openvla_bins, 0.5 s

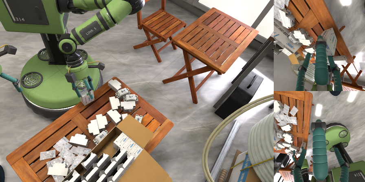R -443 -1 612, -11 56 82, -99 -2 -13, 102. L -216 9 821, 16 80 58, -62 -38 69, 62. Camera 1302, 11 -56 -82

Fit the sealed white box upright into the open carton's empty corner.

128 128 128 128 128 128 255 158 124 61 129 121 116 130
